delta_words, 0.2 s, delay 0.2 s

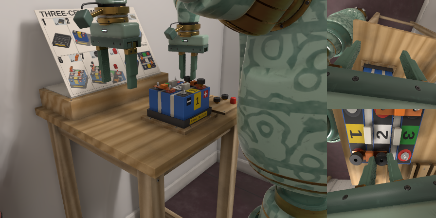R 71 204 810, 0 100 0, -89 0 46, 23. L -103 153 576, 1 100 -1, -74 1 67, 80. Base. Camera 336, -1 36 93, 100 2 0

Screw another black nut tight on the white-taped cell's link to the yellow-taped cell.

R right 0 ccw 32 open 15 L right 0 B500500500
